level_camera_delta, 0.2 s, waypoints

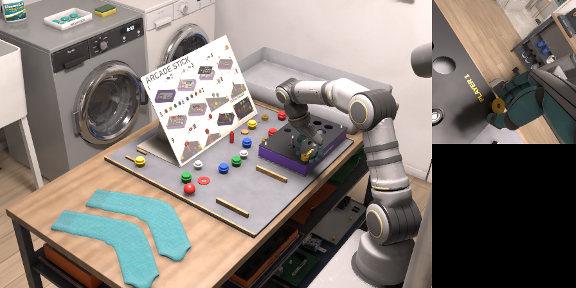R 277 942 1357, -19 98 9, 89 21 -40, 32, tips 13 17 105, 18 62 105, 3 62 106. Base. Camera 1023, 0 55 83, 100 -1 0

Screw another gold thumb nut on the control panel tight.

R500499500500428500499t500500500i500499500m500500500 B500500500
